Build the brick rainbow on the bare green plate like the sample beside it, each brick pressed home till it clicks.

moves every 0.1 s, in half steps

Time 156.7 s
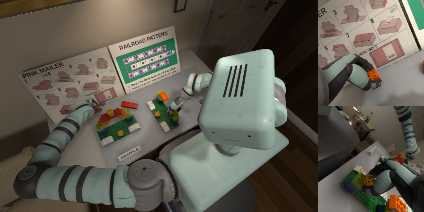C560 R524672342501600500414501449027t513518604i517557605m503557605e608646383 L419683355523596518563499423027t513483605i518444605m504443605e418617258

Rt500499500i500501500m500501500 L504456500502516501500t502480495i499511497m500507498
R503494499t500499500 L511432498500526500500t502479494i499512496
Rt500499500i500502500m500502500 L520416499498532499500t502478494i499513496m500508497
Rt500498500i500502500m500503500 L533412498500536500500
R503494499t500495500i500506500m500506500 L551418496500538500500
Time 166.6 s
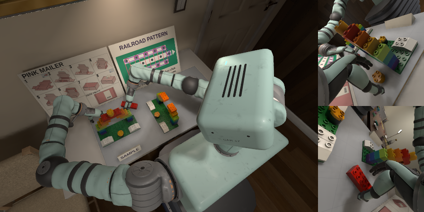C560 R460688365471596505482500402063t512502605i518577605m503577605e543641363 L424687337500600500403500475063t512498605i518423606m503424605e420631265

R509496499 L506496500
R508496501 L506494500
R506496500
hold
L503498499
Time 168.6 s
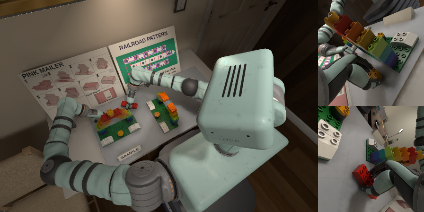C560 R461692365471596505482500402026t513519604i519557605m503557605e543643362 L425692338500600500403500476024t513480604i517442605m503444605e421634267

R504462500t502525492i498484495m500490497 L503462499t502477492i500518494m501507498
R504440500t502521494i498487496m500492497 L503440499t501480494i500515495m501506498e492466499
R505450498t501518495i500489497m501493498 L504452500t501484496i500513497m500505499
Rt501516496i500490498 L504478500t501486497i499512497m500504499
R503494499t501515497i500491498m501494498 Lt501487497i499511497
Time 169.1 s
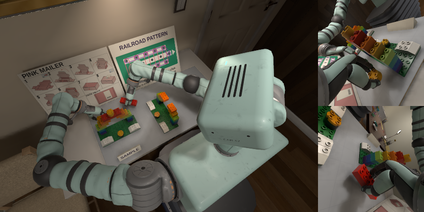C560 R461684365471596505482500402027t513519604i518558605m504558605e544641365 L425683338500600500403500476025t512481604i518443606m503444605e419628266

Rt501514497 Lt501489498i499509498m501503499
R503496499500502500500t501516496i500490497m500493498 Lt501489498
R511482498500506500500t501518495i500489497 Lt501486497i500510498
R521464495500514500500t501520495i499488497 Lt501485496i500510497
R544452491500524500500t502521494i499488496m500492497
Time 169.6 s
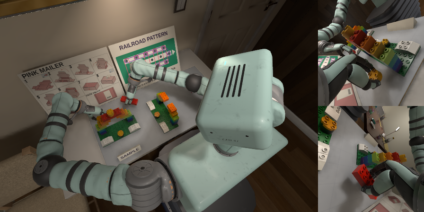C560 R462680365472596507477500403027t512518604i518557605m504558606e548642368 L425683338500600500403500476025t512481605i518443606m504444605e419628266

R570448486500530500500 Li499510497
R586448483500534500500 Lt502484496i499511496m500504498
R593448482498538499500i500487496 Lt502481495i499513496m500506498
R595450481498538499500t502523493m500491497 Lt502480495i499514496
R593450480498538499500i499486496 Lt503478493i499515495m500506498
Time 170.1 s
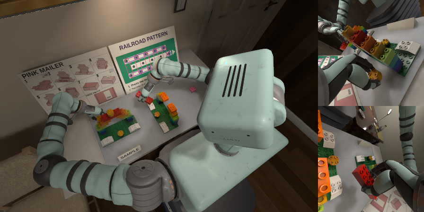C560 R484667361475595517446501416026t513519604i518557605m503557605e574646381 L425683338500600500403500476025t512481604i519443605m504444605e420628266

R593450480498538499500
R595452481498538499500t502522493 Lt503479494
R596458483498538499500
R594468483498536499500
R574494486498530499500t501521494i500487496m500492497 Lt502481495i498514496m500505498
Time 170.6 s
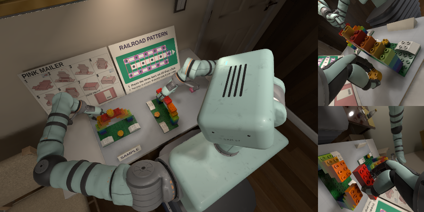C560 R510656356482595524420500440026t513519604i517557605m503557605e598638387 L425683338501600500403500476025t512481604i519443605m504444605e420628266

R549522491498524499500 Lt502483495i498513496
R525528497499514497500 Lt502483496
R509520499 Li499513497m500504499
R503508499
R501500498t501520494 Lt502482495
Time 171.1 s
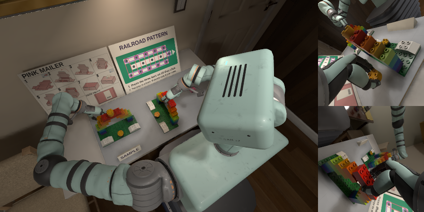C560 R517661355486596525414500450026t513519604i517557605m503557605e605641386 L425683338500600499403500476025t512481604i517443606m503444605e420628266

Lt502484496
Rt501520495 Lt502485497i500512497
Lt502486497i500511497
Lt501487497m501503499
hold
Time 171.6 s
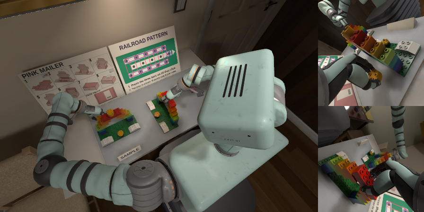C560 R517661355486596525414501450026t512518605i517557605m503557605e605641386 L425683338500600500403500476025t513481605i518443606m503444605e420628266

Lt501487497i499510497
hold
hold
hold
Lt501485496i500511497
R501498498i500488497
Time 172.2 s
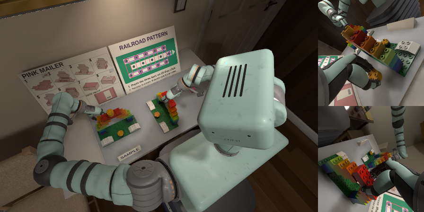C560 R517661355486596525414501450026t512518605i517557605m503557605e605641386 L425683338500600500403500476025t513481605i517443606m504444605e420628266

Lt501484496i500512497m500504499
Lt502483496
R503498499 Li499513496
Rt500519495i500489497m501493498
Rt500518495 Lt502485496i499512496
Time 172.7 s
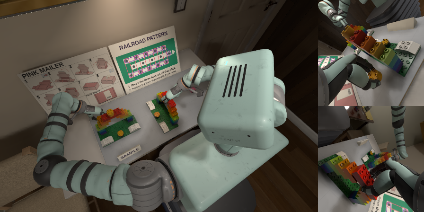C560 R516661355486596525414501450026t512518605i518557605m503557605e605641386 L425683338500600500403500476025t512481604i518443606m503444605e420628266

R501498498
R501498498500498500500t501518495i499490497
R501500498 Lt502483496
Rt502519495i499489497m500492497e500512496 Lt502481495i499513496m500505498
R503502499t502520495i499488497
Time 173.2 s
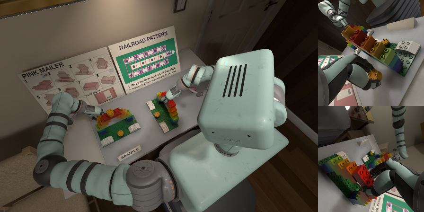C560 R516662355486596525414501449026t511518604i518557605m503558606e604642386 L425683338500600500403500476025t513481604i518443605m503444605e420628266

R503502499t503521494
R503502499 Li500514496
Rt502520494 Lt502480495
hold
hold
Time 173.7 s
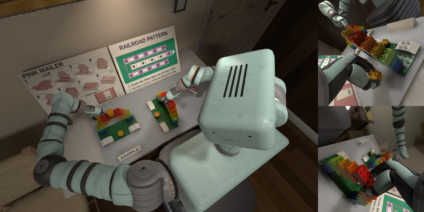C560 R516662355486596525414501449026t512518604i517557605m503557605e604643385 L425683338500600500403500476025t513481604i518443605m503444605e420628266

Lt501482495i499513496
hold
Lt501483496m501504499
Lt502484496
R503500499 Li499512497
R503504499
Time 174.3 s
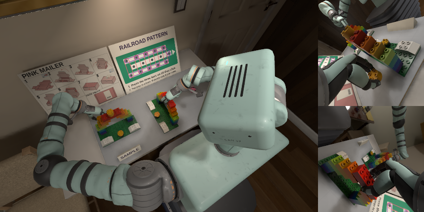C560 R516662355486596525414500449026t512518604i517557605m503557605e604643385 L425683338500600500403500476025t512481604i518443605m504444605e420628266

R503508499t502521494i500487496
R503510499
R502514501 Lt501486497i499511497m500504499
R502518501t503523494i500487496m501492498
R502520501t503524493i500486495m501492497 Lm500503499
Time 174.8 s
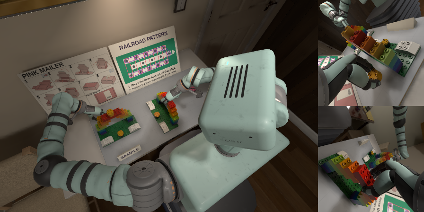C560 R516664355485596525414500449026t512518604i518556605m503557605e605644385 L425683337500600500403500476025t512481605i518443606m504444605e420628266

Lt501487497
Rt504524493 Li500510497
R502498501t504526492i499485495m500491497
R504488500t504527491
R504488500 Lt502485497i499511497
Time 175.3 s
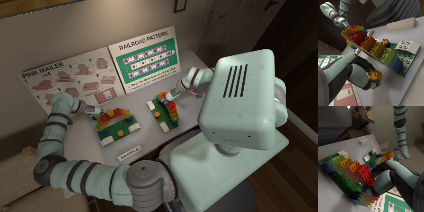C560 R516664355486596525414501449026t512518604i518556605m504557605e605644385 L425683338500600499403500476025t512481604i518443606m504444605e420628266

Rt504526492 Lm500504499
Lt502485496
Rt503524493i499486496m500491497
Rt502523494i499487497m500492498
Rt502521495i500488497m500493498
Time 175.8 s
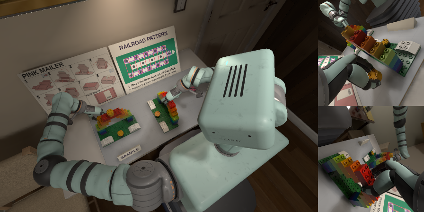C560 R516664355486596525414501449026t513519604i518557605m503557605e605644385 L425683338500600500403500476025t513481604i518443606m503444606e420628266

Rt502519495
Rt502516496i500489497m500493498 Lt501483496i499513496m500504498
Rt501514497i499491497m500494498
Rt501513497
Rt501514497 Lt502482495
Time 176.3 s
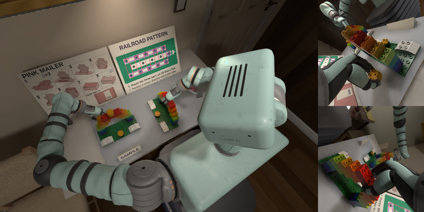C560 R516664355486596525414501449027t513518605i518557605m503557606e605644385 L425683338500600500403500476025t512481604i517443605m503444605e420628266

Rt501517496i500490497 Lt502481495i500514496m501505499
Rt501520494i500488496m500493497
Rt501512497i500493498m500496498 L508494501
R501494498t500502500i499499500m500499500 L522488510500498500500
Rt500499500i499501500m500501500 L541480522500496500500t501482495i499513496
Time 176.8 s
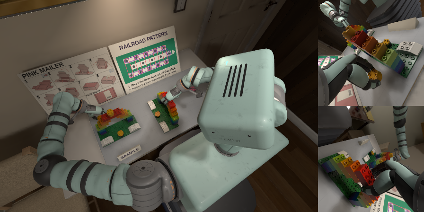C560 R516664355486596525414501449028t513518604i518558605m503558605e605644385 L427682339500600500403500476025t512481604i518443605m504444605e420628266

R503494499t500498500i500502500m500502500 L563470532500494500500
Rt500498500i500502500m500502500 L579462541500494500500t501483496m500504498
Rt500498500i500503500m500503500 L588460544500494500500
R503488499t500494500i500507500m500508500 L590458545502492501500
R503470499t500490500i500512500m500513500 L593458542503492499500t502483496
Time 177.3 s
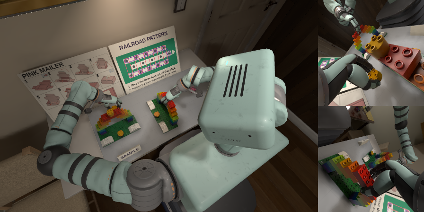C560 R516662355486596525414501449036t513514605i518562605m503562606e604643385 L448673350500600499405499470025t512481604i517443605m503444605e421626274

R510452502t500492500 L595458536501492498500
R527434513 L596456530501492498500t502482495
R549432527e552452505 L598456525501494498500e513480545
R574452541499502502500 L600456519500494500500
R590478551 L603456511500492500500
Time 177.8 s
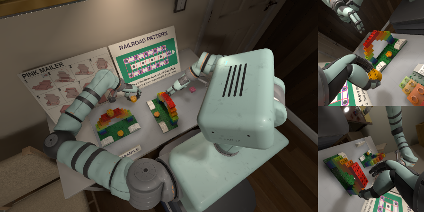C560 R526648361485596525414500449054t513506605i518572605m503573606e616631387 L473662358500600499407500463025t512481604i517443605m503444605e424621285

R596496556500502500500 L604458503501492498500t502481495m500505498
R596506556501502498500e613490445 L601458498501492498500i500514496
R594512555501502498500e603492437 L600458491500492500500
R593516555501502498500e592490433 L599462487500494500500
R591516554e579490434 L599472487501494498500
